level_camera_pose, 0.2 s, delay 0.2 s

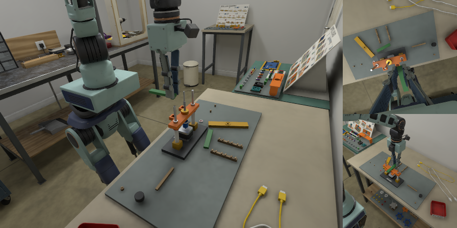R -14 240 513, 0 100 -1, -53 -1 -84, 17. Base. Camera 475, -4 53 84, 100 7 0
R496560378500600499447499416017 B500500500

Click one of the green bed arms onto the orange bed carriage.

R495575384500600500447500415000
